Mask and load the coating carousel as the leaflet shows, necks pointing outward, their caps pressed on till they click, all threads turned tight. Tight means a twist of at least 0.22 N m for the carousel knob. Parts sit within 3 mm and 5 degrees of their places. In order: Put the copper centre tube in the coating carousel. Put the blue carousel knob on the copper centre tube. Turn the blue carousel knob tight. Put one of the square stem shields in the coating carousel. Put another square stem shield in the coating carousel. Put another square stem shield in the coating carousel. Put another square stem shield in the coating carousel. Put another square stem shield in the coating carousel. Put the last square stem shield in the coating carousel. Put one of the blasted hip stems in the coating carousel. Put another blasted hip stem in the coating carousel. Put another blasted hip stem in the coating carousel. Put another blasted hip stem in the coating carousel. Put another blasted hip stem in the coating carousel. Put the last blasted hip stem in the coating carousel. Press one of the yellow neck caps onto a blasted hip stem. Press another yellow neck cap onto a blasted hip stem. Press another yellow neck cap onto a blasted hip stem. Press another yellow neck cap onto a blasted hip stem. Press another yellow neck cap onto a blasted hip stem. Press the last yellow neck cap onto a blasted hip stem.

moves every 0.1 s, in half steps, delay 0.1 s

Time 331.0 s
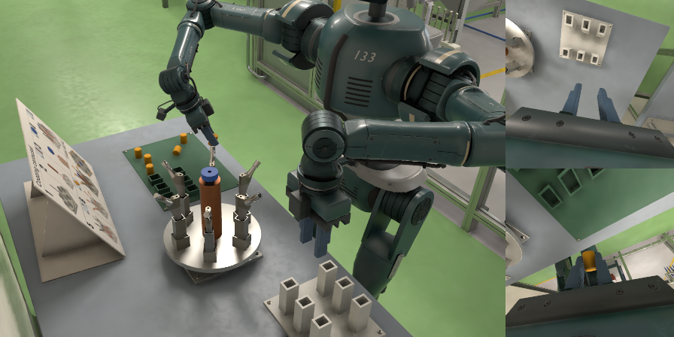C535 R480692553542590511476499597020e467623618 L530656410500600500551500414030e604603412

R541446424494488518500e471470434
R543446422494488516500 L500500500e500494502
R543446422494488516500
R543446422492486518500
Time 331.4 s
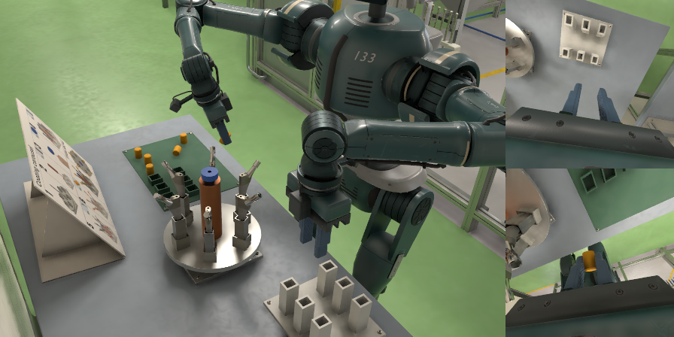C535 R489680536528595511467499595020e460617603 L530656410500600499551499414030e604603413

R543446422492486518500
R543446422492488516500
R543446422492488516500e505452406
R541446422490486516500e515448408
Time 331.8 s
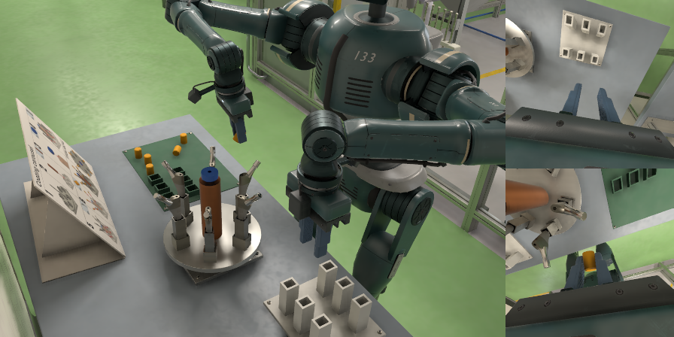C535 R498668519514599507458499591020e458608582 L530656410500600500551499414030e604603413

R541450424490488516500
R533472438492490512500
R524492454494492508500
R512504476
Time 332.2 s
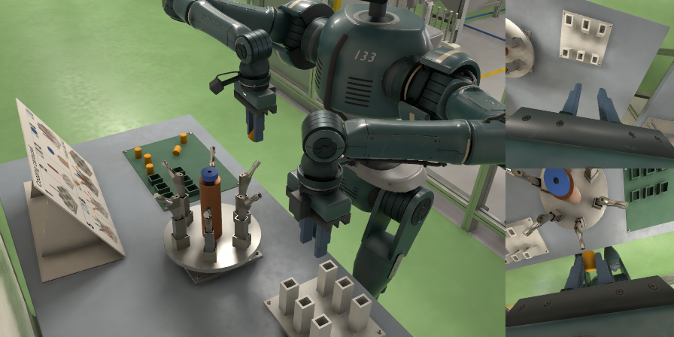C535 R506658503502600502450499587020e462599563 L530656410500600500551500414030e604603413

R502506492
hold
hold
R500502500
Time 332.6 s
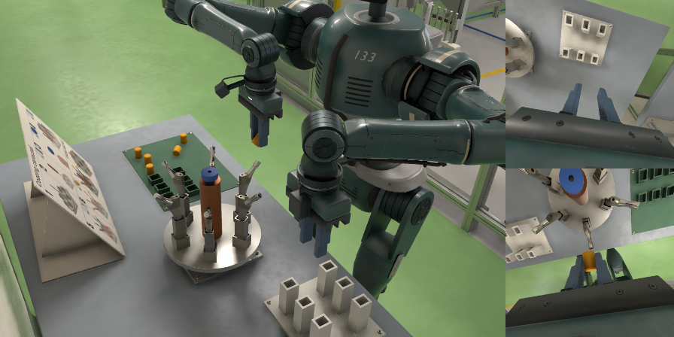C535 R508659500500600500449500586020e463599559 L530656410500600500551500414030e604603413

hold
hold
hold
R508514506500498502500
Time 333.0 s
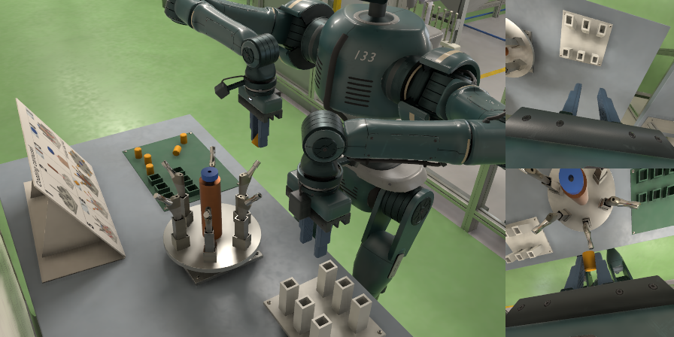C535 R508659500500600500449500586020e463599559 L530656410500600500551500414030e604603413

R516528512500496502500
R518534516500496500500
R516536516500496500500
R508536508500496500500
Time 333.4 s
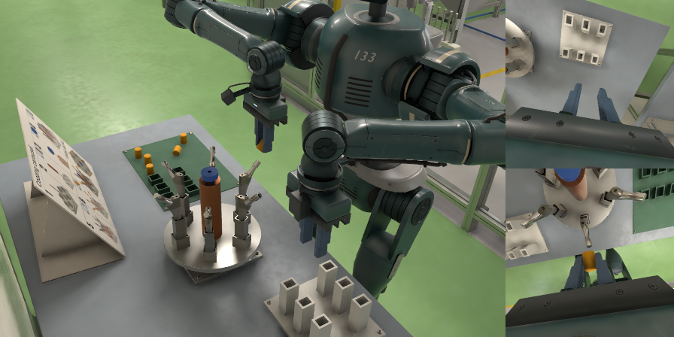C535 R511665502500600500447500584020e462601558 L530656410500600500551500414030e604603413

R498532500500496502500
R490526494e498506498
R488520492498498500500
R486516492
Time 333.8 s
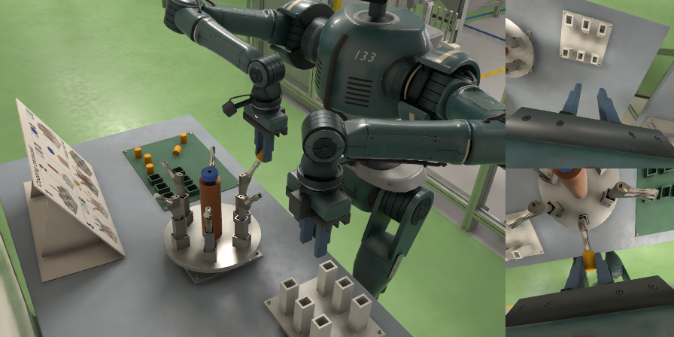C535 R510672502499600500445499583020e462604557 L530656410500600500551500414030e604603413

R486516492500500500500
R486514492
R488514492
R490514492500502500500
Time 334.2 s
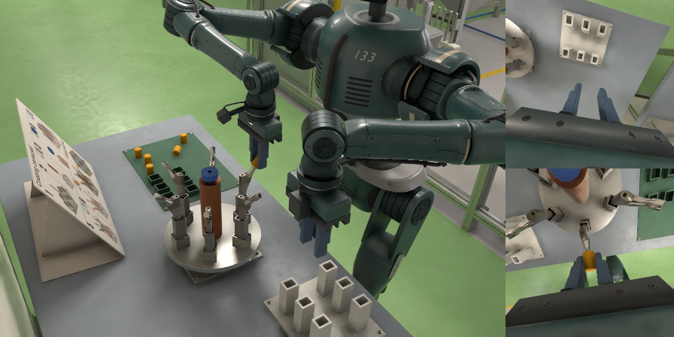C535 R507675500499600500444500583020e461606557 L530656410500600500551500414030e604603413

R494512494500504500500
R494512494500504500500
R492516494502506500500
R490520494502506498500
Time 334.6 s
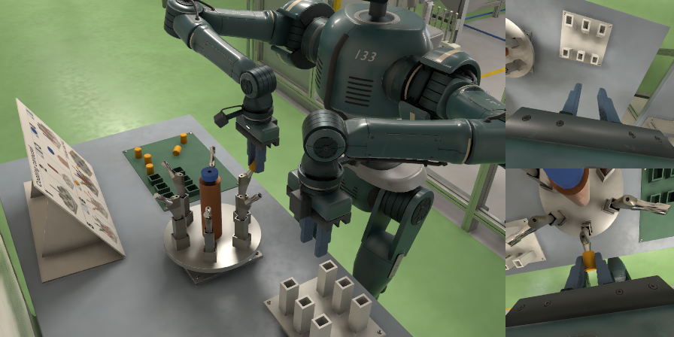C535 R506676499499600499446500584020e461607557 L530656410500600499551500414030e604602413

R490524496
R492526498502504500500
R492526498
hold
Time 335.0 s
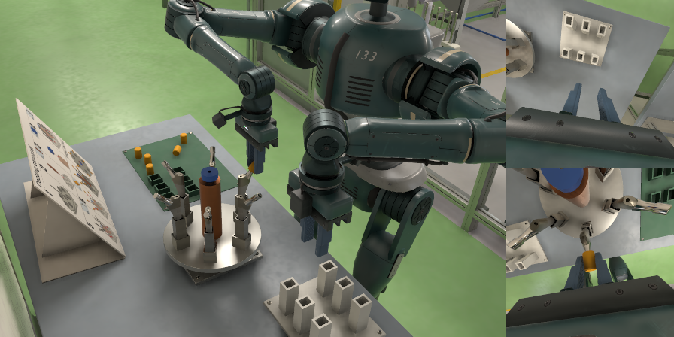C535 R506676498500600500449500586020e461607557 L530656411500600499551500414030e604602413

hold
R498512504502500500500
R504498508
R506494506
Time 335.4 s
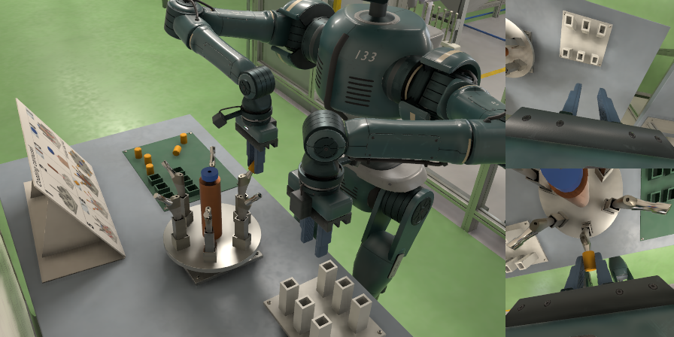C535 R506676498500600500449500586020e461607557 L530656410500600500551500414030e604603413

R504492504
R502492502
hold
hold
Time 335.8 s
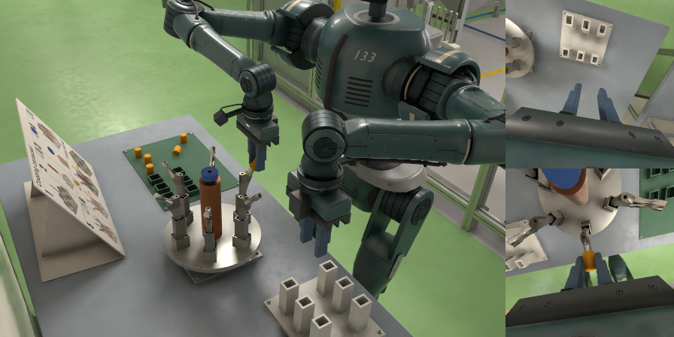C535 R507675499500600500449500586020e461607557 L530656410500600500551500414030e604603413

R500500500500500500500
hold
hold
R500504500
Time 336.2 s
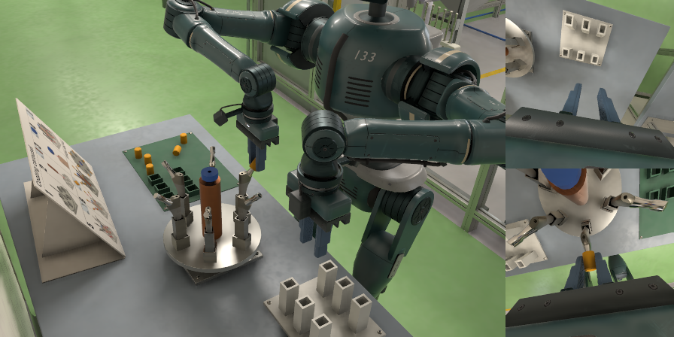C535 R507675499500600500449500586020e461607557 L530656410500600500551500414030e604602413

R500508500
R500508500
R500504500500500500514
R500502500
